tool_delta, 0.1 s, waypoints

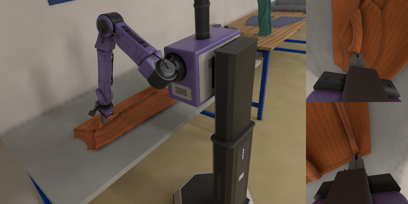R -34 715 1473, -34 87 35, -60 -49 64, 5. L -362 701 1079, -28 91 30, 63 41 -66, 4. Base. Camera 1557, -6 50 86, 99 13 0

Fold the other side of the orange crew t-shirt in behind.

R500495504499500500502 L500508508501500500502 B500500500
